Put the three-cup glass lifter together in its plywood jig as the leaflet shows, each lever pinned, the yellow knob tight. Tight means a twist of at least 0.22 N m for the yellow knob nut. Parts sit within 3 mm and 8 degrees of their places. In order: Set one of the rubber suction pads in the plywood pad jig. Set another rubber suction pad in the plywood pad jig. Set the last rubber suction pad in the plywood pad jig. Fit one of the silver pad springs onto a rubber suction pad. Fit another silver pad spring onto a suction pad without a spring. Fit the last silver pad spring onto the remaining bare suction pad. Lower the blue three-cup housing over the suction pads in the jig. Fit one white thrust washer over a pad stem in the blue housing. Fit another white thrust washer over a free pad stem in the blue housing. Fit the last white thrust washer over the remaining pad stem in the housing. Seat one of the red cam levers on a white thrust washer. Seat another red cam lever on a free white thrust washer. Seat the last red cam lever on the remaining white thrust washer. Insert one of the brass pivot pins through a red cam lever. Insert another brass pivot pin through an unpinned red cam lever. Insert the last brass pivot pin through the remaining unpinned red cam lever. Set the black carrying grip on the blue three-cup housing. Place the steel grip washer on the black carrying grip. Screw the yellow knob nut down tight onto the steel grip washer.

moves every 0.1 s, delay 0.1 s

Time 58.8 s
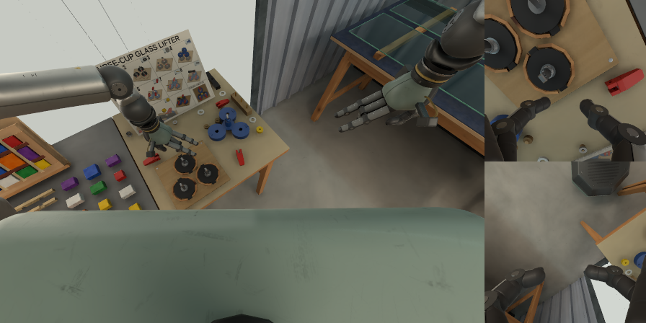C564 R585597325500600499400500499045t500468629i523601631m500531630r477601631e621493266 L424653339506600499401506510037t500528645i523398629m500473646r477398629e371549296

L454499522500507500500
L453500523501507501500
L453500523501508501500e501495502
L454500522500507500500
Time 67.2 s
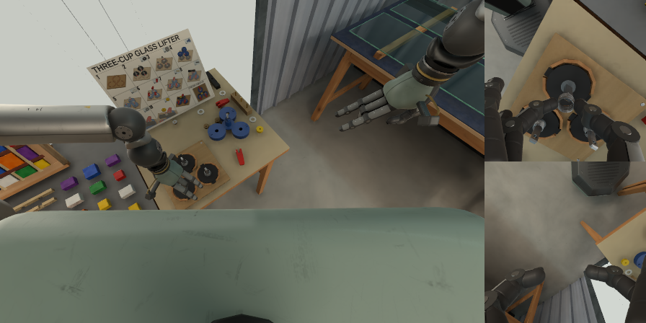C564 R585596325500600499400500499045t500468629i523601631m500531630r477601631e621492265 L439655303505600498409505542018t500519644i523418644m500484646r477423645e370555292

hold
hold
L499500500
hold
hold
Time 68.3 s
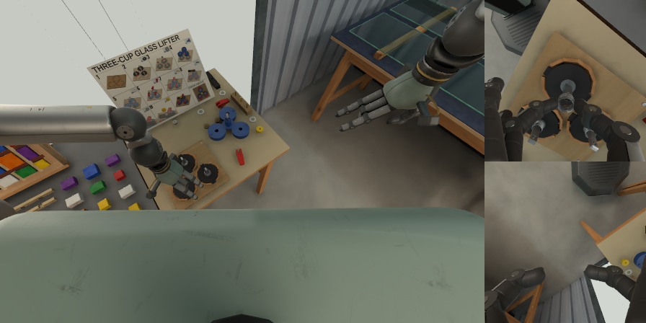C564 R585596325500600499400500499045t500468629i523601631m500531630r477601631e621493266 L439656304505600498409505542018t500519644i523418644m500484646r477423645e370555293

L500505499
L500505499
L499505499
L499505499
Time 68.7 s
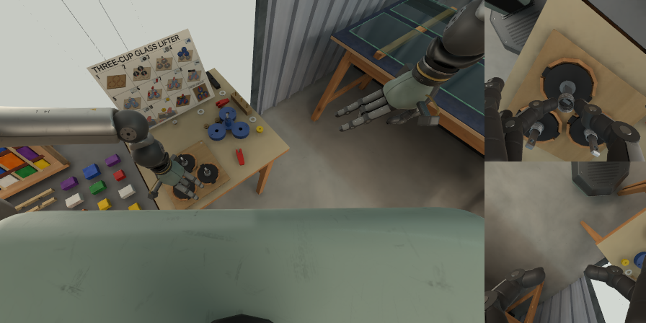C564 R585596325500600499400500499045t500468629i523601631m500531630r477601631e621493265 L439659304505600498409505542018t500519644i523418644m500484646r477423645e370557293

L500505499
L500505499
L500505499
L500505499
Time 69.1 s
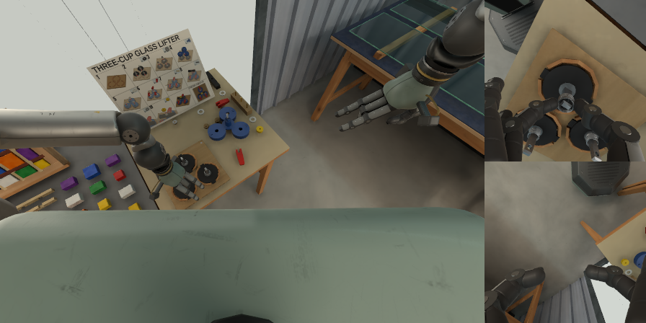C564 R585596325500600499400500499045t500468629i523601631m500531630r477601631e621493265 L439661304505600498409505542018t500519644i523418644m500484646r477423645e370558293

L500505499
L500505499
L500505499
L500505499
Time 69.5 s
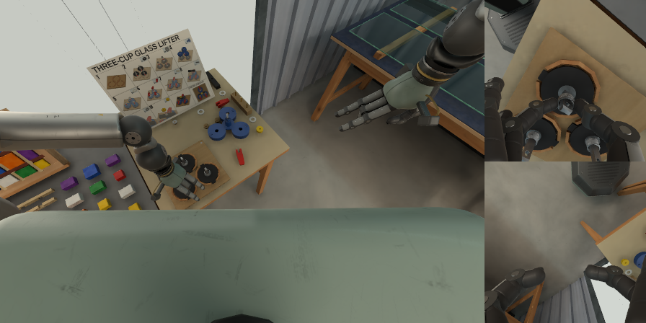C564 R585596325500600499400500499045t500468629i523601631m500531630r477601631e621493265 L439664304505600498409505542018t500519644i523418644m500484646r477423645e371560293

L500505499
L499505499
L499505499
L499505498
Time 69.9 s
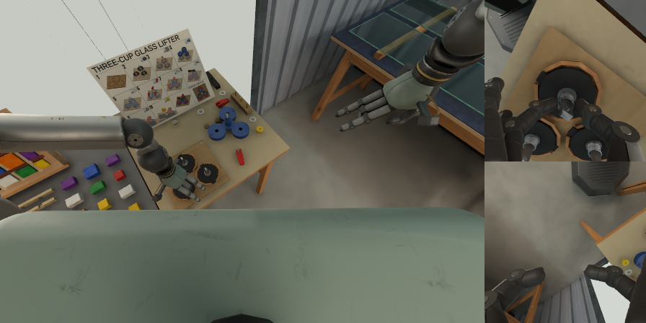C564 R585596325500600499400500499045t500468629i523601631m500531630r477601631e621493265 L439666304505600498409505542018t500519644i523418644m500484646r477423645e371561293

L500505498
L500504499
L500502500
L500499499
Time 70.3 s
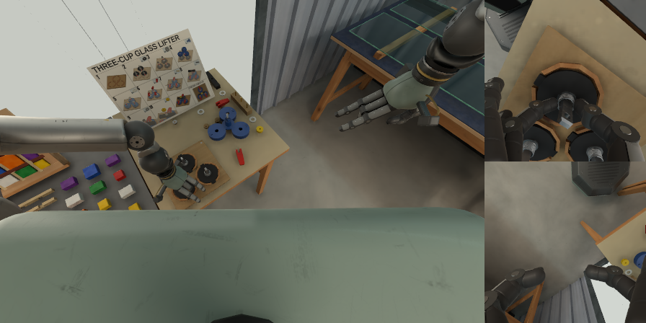C564 R585596325500600499400500499045t500468629i523601631m500531630r477601631e621493266 L439668304505600498409505542018t500519644i523418644m500484645r477423645e371562293

hold
hold
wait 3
Lt500497499i500501500m500506498
Lt500499500i500501500m500501500
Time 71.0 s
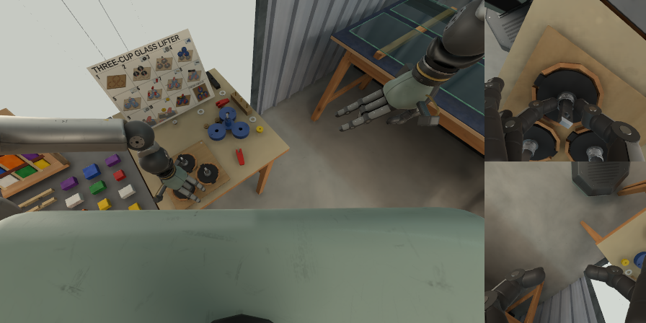C564 R585596325500600499400500499045t500468629i523601631m500531630r477601631e621492265 L439668304505600498409505542019t500520644i523419644m500483646r477423645e371562293

Lt500501500i500499500m500499500
Li500499500
Lt500501500m500499500
Lt500501500m500499500
Lt500504500m500496500
Lm500497500
Li500494497m500497500r500493497
Li500489493m500498500r500486492
L500497499t500501500i500486490m500498500r500486492
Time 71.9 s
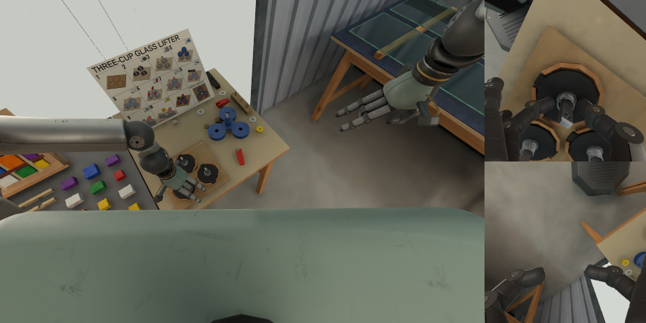C564 R585596325500600499400500499045t500468629i523601631m500531630r477601631e621493265 L439668304505600498409505542027t500524645i523418644m500479646r477422645e371562293

L500489499t500501500r500487491
L500480500i500491493r500489493
L501475501r500492494
L504475506500499500500t500503500m500496500r500494495
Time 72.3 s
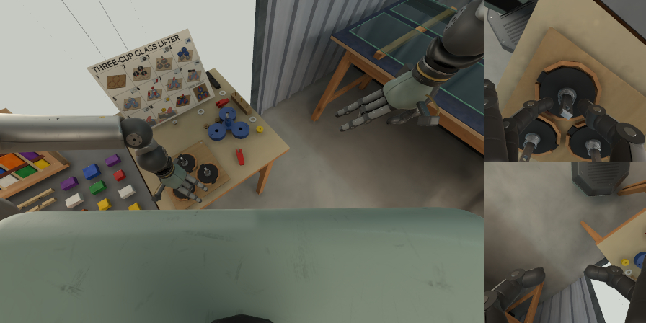C564 R585596325500600499400500499045t500468629i523601631m500531630r477601631e621493265 L439664304505600498409505542030t500525645i523407637m500477646r477404634e371560292

L511482521500496500500t500507500i500497497m500493500r500497497
L519489534500493500500t500506500i500496497
L523493542500492500500i500497497r500496496
L525494545500491500500i500496496r500496496e530495529
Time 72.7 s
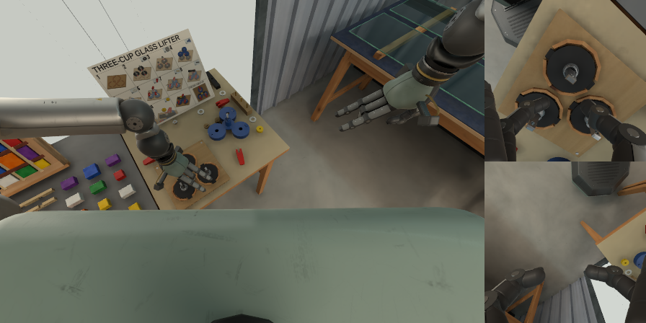C564 R586596325500600499400500499045t500468629i523601631m500531630r477601631e621493266 L444656313505600498407505537040t500530645i523405636m500472646r477401633e375557298

L525494544500491500500i500496497
L525495544500491500500r500496496
L524495543500491500500
L524494544501491500500i500496497
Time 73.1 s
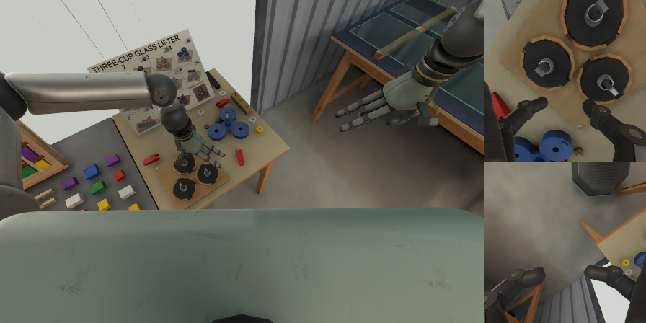C564 R585597325500600499400500499045t500468629i523601631m500531630r477601631e620493265 L455654332505600498403505524043t500531645i523403634m500470646r477402633e387555309

L524494545501491500500i500496496
L525494546501491500500r500496496
L524495545501491500500e541496518
L524495544501491500500e545493517
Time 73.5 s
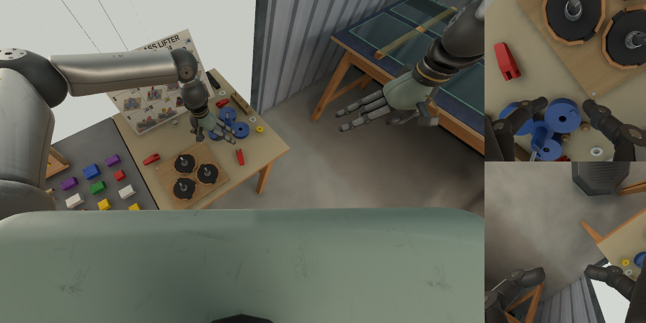C564 R585597325500600499400500499045t500468629i523601631m500531630r477601631e621493265 L466652353505600499401505510044t500531645i523399631m500470646r477402633e403555318

L524494544501491500500i500499499r500493494e550490516
L523494543501492500500e553493513
L520499539501493500500r500496496e553500508
L516505530501494500500r500499499e548507504
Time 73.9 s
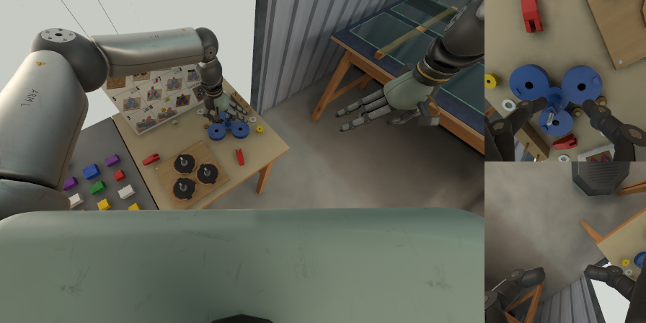C564 R585596324500600499400500499045t500468629i523601631m500531630r477601631e620492265 L476650372505600500400505497044t500531645i523398629m500470646r477398630e424551324

L508512515501496500500
L501514505r500497497
L498508500r500497497
hold
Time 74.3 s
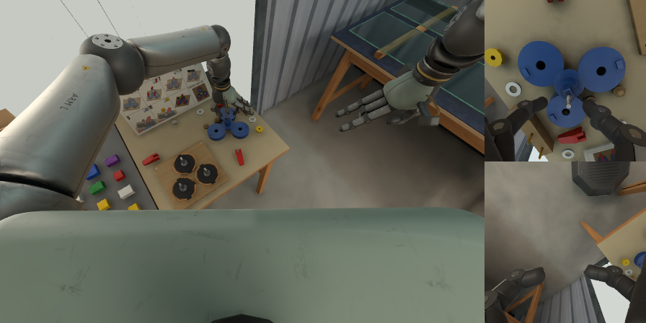C564 R585597324499600499400499499045t500468629i523601631m500531630r477601631e620492265 L481654381504600500401504491044t500531645i523398629m500470646r477399631e437555325

hold
hold
hold
hold
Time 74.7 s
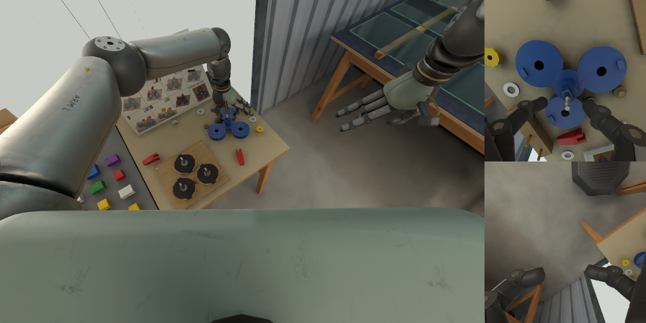C564 R585596324500600499400500499045t500468629i523601631m500531630r477601631e620492265 L481655381504600501401505491044t500531645i523398629m500470646r477399631e437555325

L498499498
hold
hold
hold
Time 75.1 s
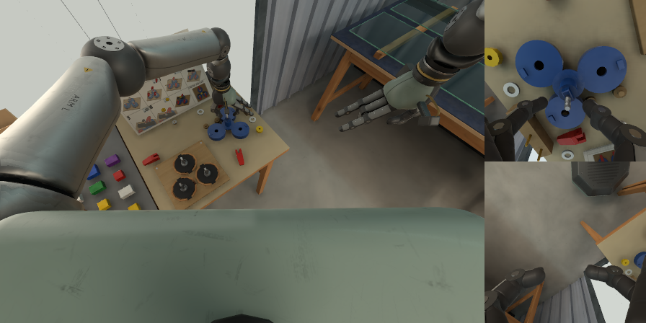C564 R585596324500600499400500499045t500468629i523601631m500531630r477601631e620492265 L481655381504600501401504491044t500531645i523398629m500470646r477399631e437555325

L498506498
L498514498
L498518497
L498517497
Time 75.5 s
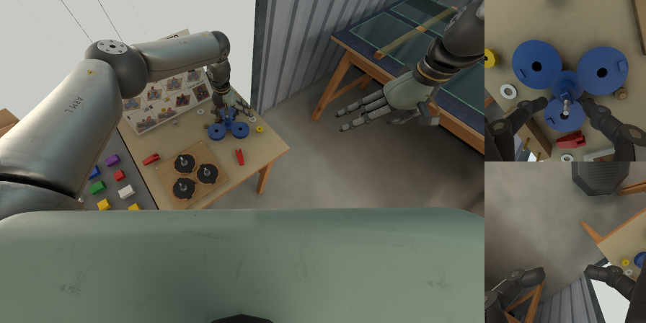C564 R585596324500600499400500499045t500468629i523601631m500531630r477601631e620492265 L481658381504600501401505491044t500531645i523398629m500470646r477399631e438557325

L498514498500500500500
L499511498t500499500m500501500r500498498
L499505498t500495500m500504500
Lt500492500m500508500
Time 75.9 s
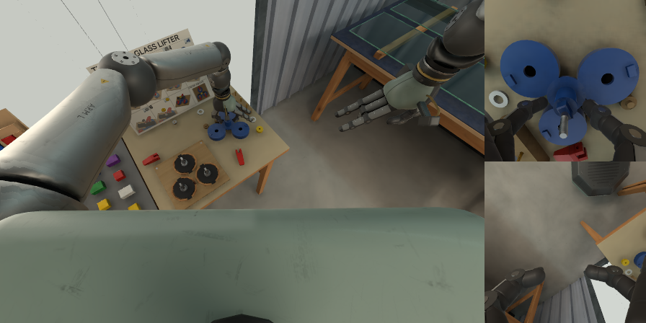C564 R585596324500600499400500499045t500468629i523601631m500531630r477601631e620492265 L481665381505600500401504491043t500531645i523398629m500470646r477399631e440562324

Lt500490500m500510500
Lt500495499i500501501m500508499r500498499
Lt500500501i500499500m500499500r500498498
L499499499t500496499i500500501m500505499
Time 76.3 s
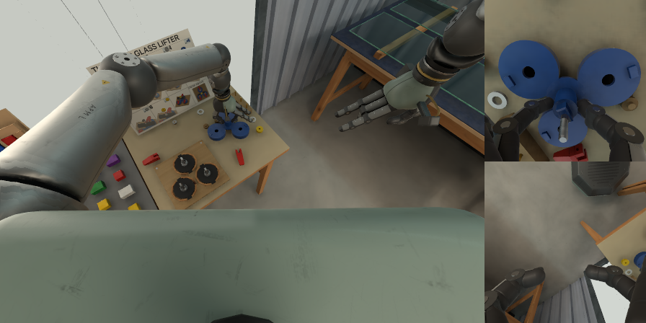C564 R585596324500600499400500499045t500468629i523601631m500531630r477601631e620492265 L480665381504600500401504491027t500524645i523398629m500479646r477400631e440562324

Lt500487496i500504504m500519494r500503502
Lt500479492i500506505m500530487r500506505
Lt500477491i500508507m500532485r500506505
Lt500477490i500507505m500532484r500506505
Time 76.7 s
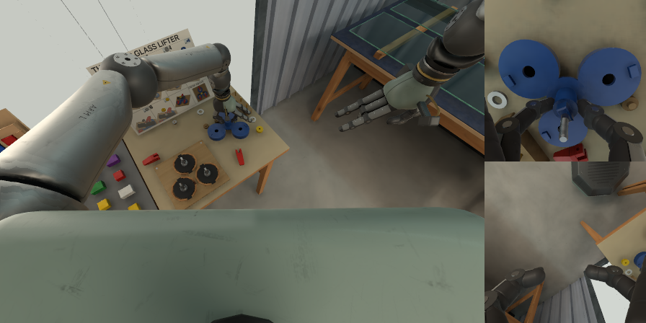C564 R585596324500600499400500499045t500468629i523601631m500531630r477601631e620492265 L481665381505600500401505491024t500523645i523399631m500480646r477400631e440562324

Li500506505r500507505
L499498498i500507505r500507505
L499493498i500507504r500507504
L499488498i500504503r500507504
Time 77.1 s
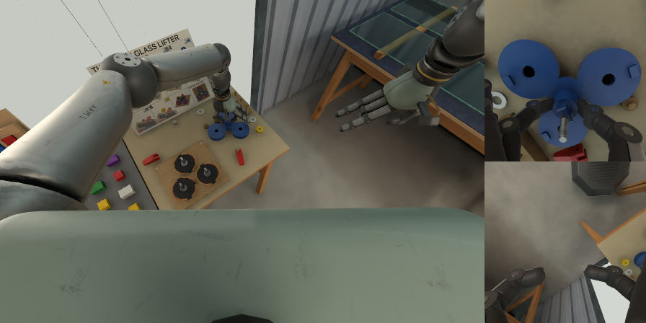C564 R585596324500600499400500499045t500468629i523601631m500531630r477601631e620492265 L480665381504600500401504491023t500522644i523408638m500481646r477409638e440562324

L499483498i500504502r500507504
L500481497500502500500i500504502r500507504
L502480493500509500500i500501501
L505481488500517500500i500503501
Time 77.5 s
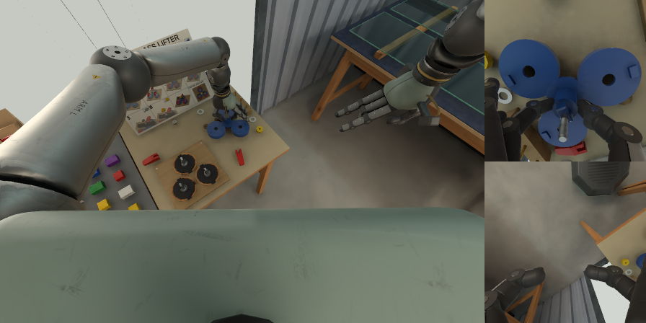C564 R585596324500600499400500499045t500468629i523601631m500531630r477601631e620492264 L481661380504600500401504491023t500522644i523414642m500481646r477416642e438558324

L507480485500524500500
L508479482500529500500i500498498r500501500
L509478480500530500500
L510478479500531500500
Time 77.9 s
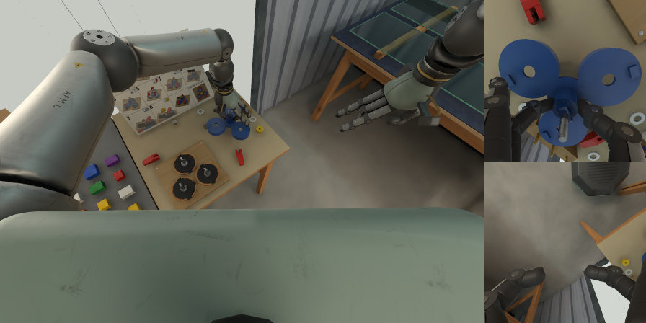C564 R585596324500600499400500499045t500468629i523601631m500531630r477601631e620492264 L484652375504600499403504525023t500522644i523420645m500481646r477420645e434552325

L510477480500531500500r500502500e501478501
Re499500503 L510477481499530500500e504478500
L510477481499531500500e505479500
L510478480500531500500e505479499
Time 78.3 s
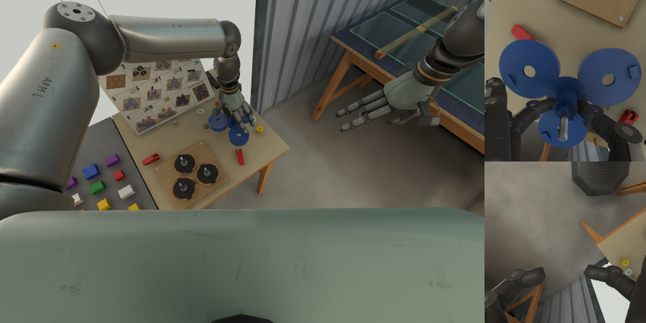C564 R585596324500600499400500499045t500468629i523601631m500531630r477601631e620492265 L488645368503600498421504562023t500522644i523417644m500481646r477422645e433542325

L509479481500529500500
L508481483500526499500
L506485487500520499500
L503490491500513500500
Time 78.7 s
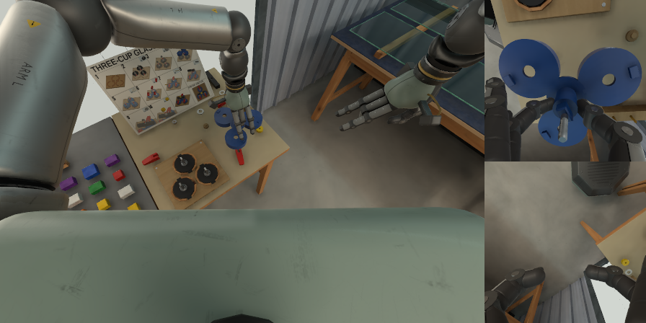C564 R585596324500600499400500499045t500468629i523601631m500531630r477601631e620492264 L493635359502600496461504592023t500522644i523417644m500481646r477423645e433533325

L501494495499506500500
hold
L499497499500500500500
L499498498
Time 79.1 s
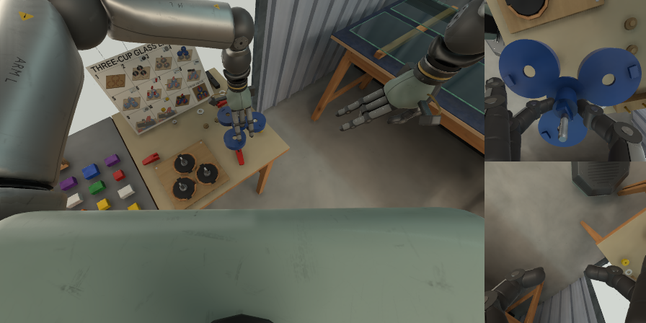C564 R585596324500600499400500499045t500468629i523601631m500531630r477601631e620492265 L494633357501600495473505596023t500522644i523417644m500481646r477423645e434531325

hold
B500498504
B501495512
B502492521
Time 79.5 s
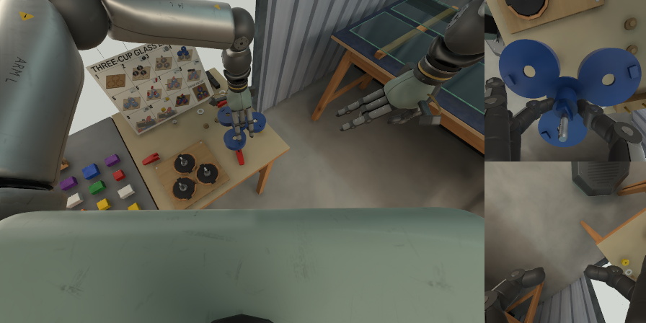C564 R585596324500600499400500499045t500468629i523601631m500531630r477601631e620492265 L494633357501600495473505596023t500522644i523417644m500481646r477423645e434531325

B502489528
B502485536
B503482544
B504479551
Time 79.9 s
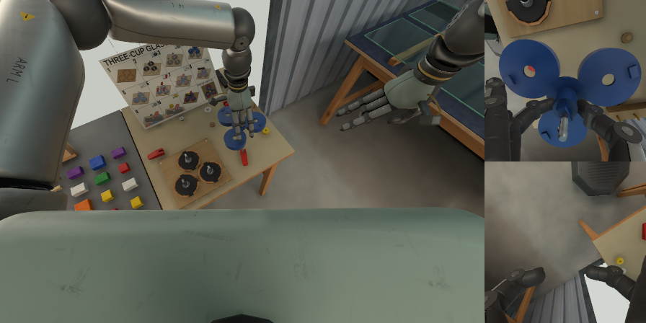C564 R585596324500600499400500499045t500468629i523601631m500531630r477601631e621492264 L494633357501600495473505596023t500522644i523417644m500481646r477423645e434531325

B505477556
B506475563
B506473569
B507471574
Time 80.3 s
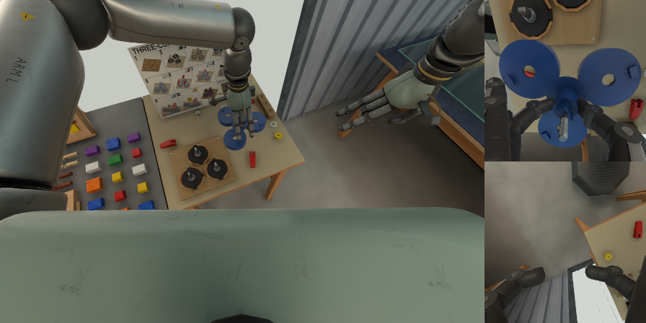C564 R585596325500600499400500499045t500468629i523601631m500531630r477601631e620492265 L494633357501600495473505596023t500522644i523417644m500481646r477423645e434532325

B507470575
B507468578
B507467581
B508467583
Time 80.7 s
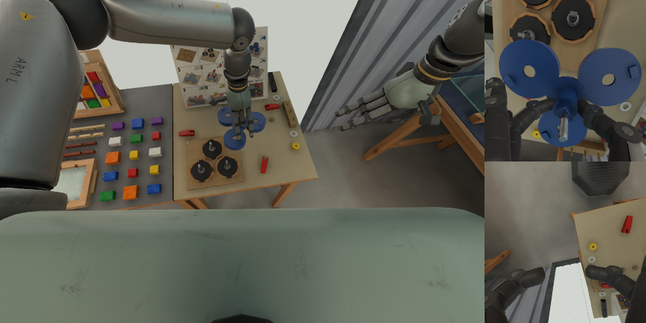C564 R585596324500600499400500499045t500468629i523601631m500531630r477601631e621492269 L494633357501600495473505596023t500522644i523417644m500481646r477423645e433531323

B508468582
B508468581
B507468580
B507469578
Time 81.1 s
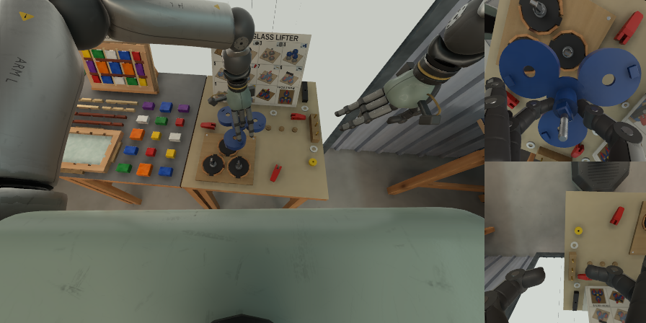C564 R585596325500600499400500499045t500468629i523601631m500531630r477601631e620492265 L494633357501600495473505596023t500522644i523417644m500481646r477423645e434531325

B507470576
B506472569
B505474564
B505476560
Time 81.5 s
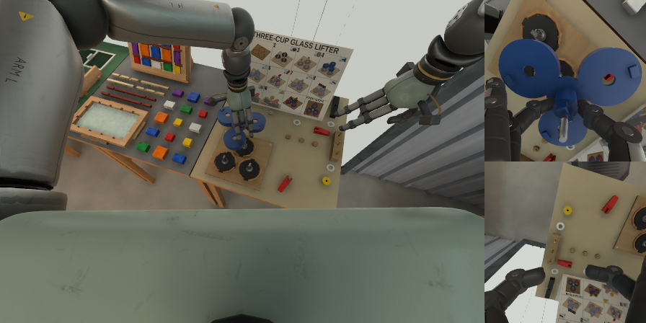C564 R585596324500600499400500499045t500468629i523601631m500531630r477601631e620492265 L494633357501600495473505596023t500522644i523417644m500481646r477423645e434531325

B505479554
B504481547
B503484538
B502487532
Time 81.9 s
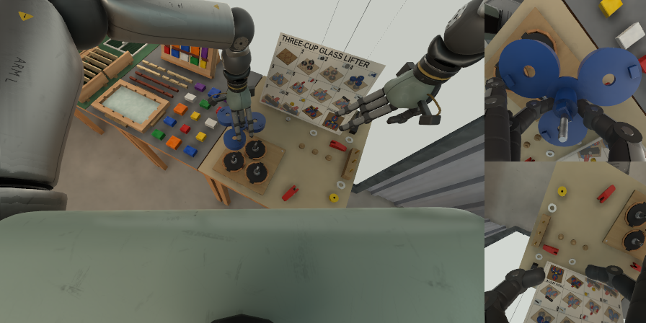C564 R585596324500600499400500499045t500468629i523601631m500531631r477601631e620492267 L494633357501600495473505596023t500522644i523417644m500481646r477423645e433531324

B501491524
B501494515
B501497507
hold
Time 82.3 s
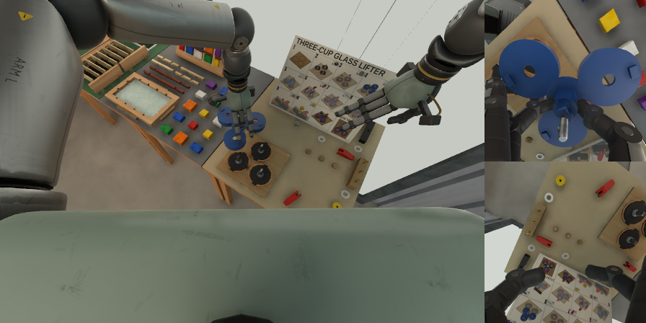C564 R585596324500600499400500499045t500468629i523601631m500531630r477601631e620492264 L494633357501600495473505596023t500522644i523417644m500481646r477423645e433531324

hold
hold
L502499494500507500500
L505501489500514500500
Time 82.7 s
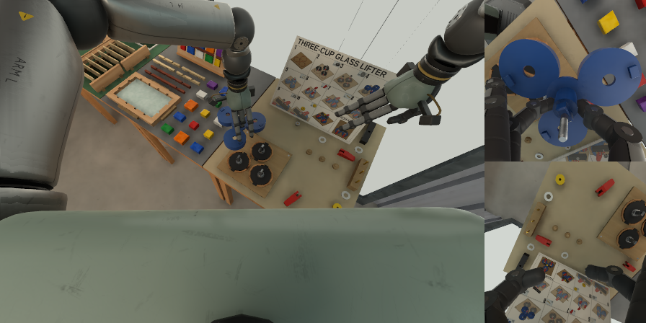C564 R585596324500600499400500499045t500468629i523601631m500531630r477601631e620492264 L494633357501600495473505596023t500522644i523417644m500481646r477423645e434531324

L508503484500522500500
L509504481501528500500
L510505479501532500500
L510505478500533500500
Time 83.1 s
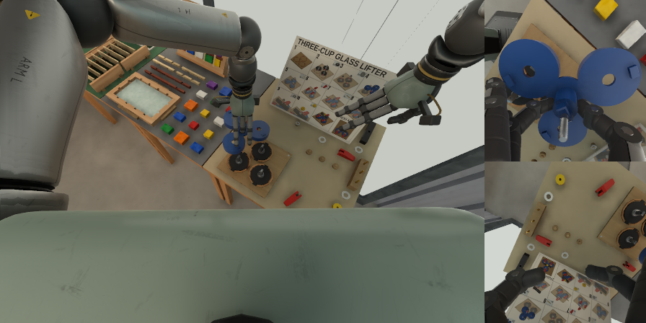C564 R585596324500600499400500499045t500468629i523601631m500531630r477601631e620492264 L497635351500600495503505600023t500522644i523417644m500481646r477423645e437530324

L511505478500532500500
L511505479500532500500
L511505478500533500500e516495498
L511505478500533499500e517493497
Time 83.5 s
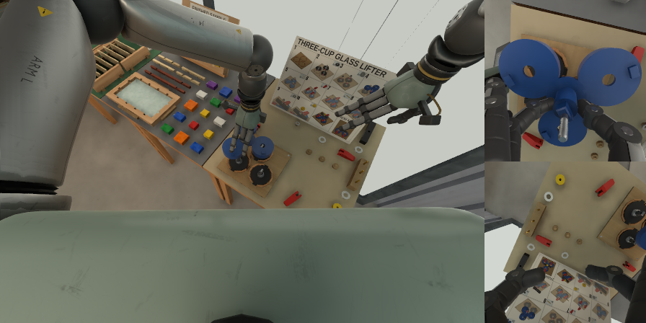C564 R585596324500600499400500499045t500468629i523601631m500531631r477601631e620492265 L502638342497600496551505586023t500522644i523417644m500481646r477423645e443529324

L511504479500531499500e517494497
L509505480500528500500e517496497
L506509486500519500500
L502512492500510500500
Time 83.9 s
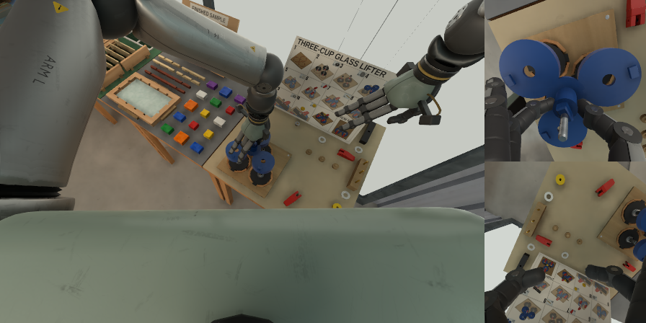C564 R585596324500600499400500499045t500468629i523601631m500531630r477601631e620492265 L507641334496600497582505557023t500522644i523417644m500481646r477423645e449526323

L500507497500504500500
L499501498
hold
hold
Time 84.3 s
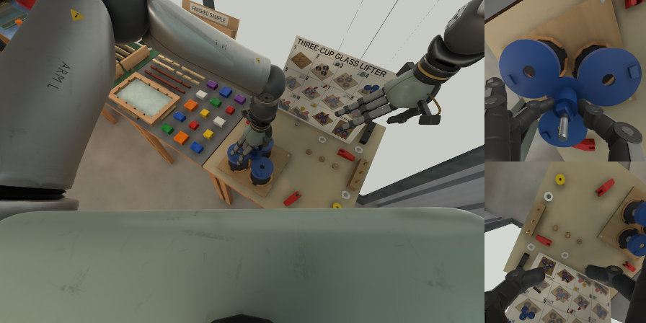C564 R585596325500600499400500499045t500468629i523601631m500531630r477601631e620492265 L508646332496600498589505545023t500522644i523417644m500481646r477423645e452528323

L499498499
L500500500
L500502500
L499503499
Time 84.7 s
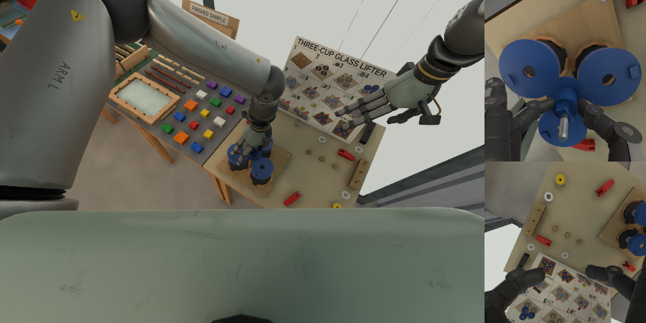C564 R585596324500600499400500499045t500468629i523601631m500531630r477601631e620492265 L508646332496600498589505545023t500522644i523417644m500481646r477423645e452529323

L499503498
L499503498
L499503499
L499503499
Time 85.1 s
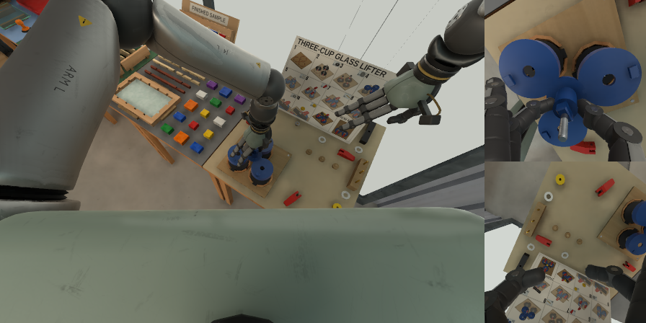C564 R585596324500600499400500499045t500468629i523601631m500531630r477601631e620492265 L508649332496600498589505545023t500522644i523417644m500481646r477423645e452530323

L499503499
L499503499
L499503499
L499503498
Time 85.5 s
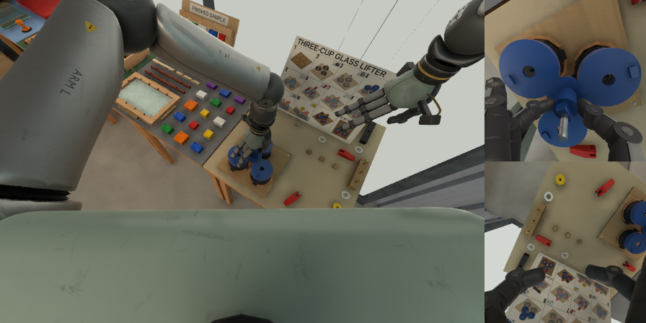C564 R585596324500600499400500499045t500468629i523601631m500531630r477601631e620492265 L508651332496600498589505545023t500522644i523417644m500481646r477423645e453532323

L499503498
L499503499
L499503499
L499503499
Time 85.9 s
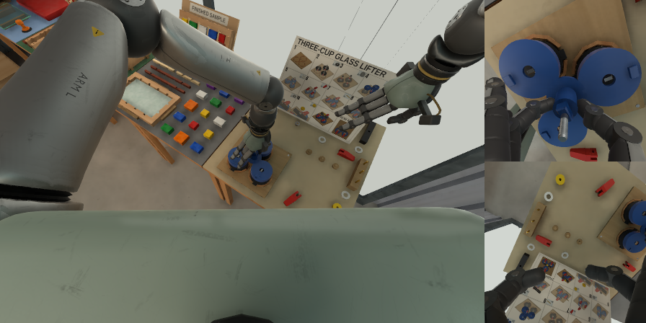C564 R585596324500600499400500499045t500468629i523601631m500531630r477601631e620492265 L508653332496600498589505545023t500522644i523417644m500481646r477423645e454534323

L499502499
L499502499
L499503499
L499503499
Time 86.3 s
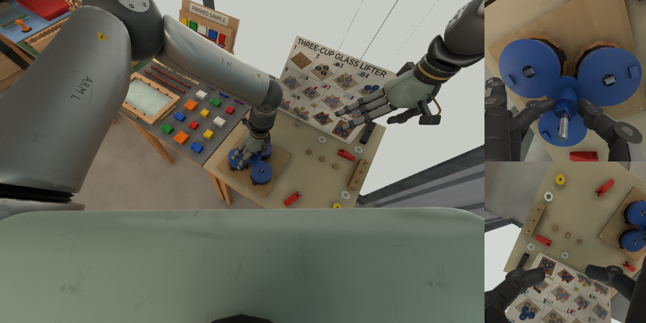C564 R585596324500600499400500499045t500468629i523601631m500531630r477601631e620492265 L508656332496600498589505545023t500522644i523417644m500481646r477423645e454536323

L499503499
L499503499
L499503498
L499503498e498509501
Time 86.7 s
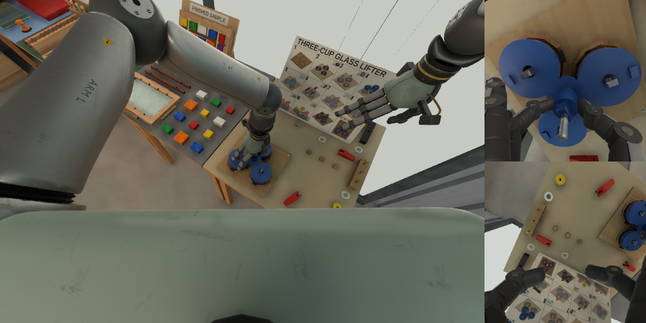C564 R585596324500600499400500499045t500468629i523601631m500531630r477601631e620492265 L508658332496600498589505545023t500522644i523417644m500481646r477423645e455537324

L499503499e496511502
L498502499e497509501
L498500499
hold
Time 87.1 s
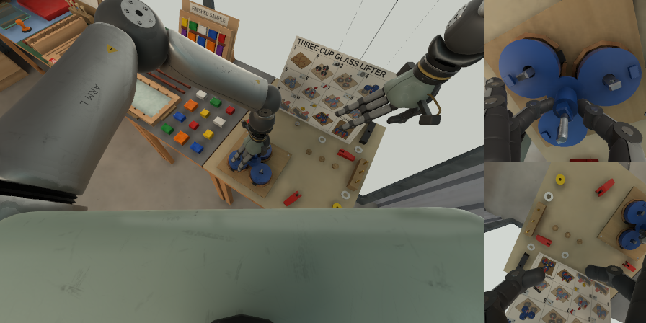C564 R585596325500600499400500499045t500468629i523601631m500531630r477601631e620492265 L508660332496600498589505545023t500522644i523417644m500481646r477423645e453541324

hold
hold
L499498499
hold
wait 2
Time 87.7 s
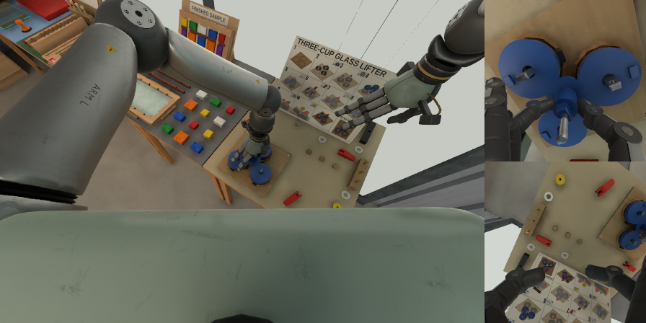C564 R585596325500600499400500499045t500468629i523601631m500531630r477601631e620492265 L508660332496600498589505545023t500522644i523417644m500481646r477423645e453541324

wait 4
L499499499t500481493i500495497m500528487
Lt500492498i500498499m500513496
Lt500501500i500501500m500500501
Li500501501m500499500
hold
Lt500500499i500502502m500500499
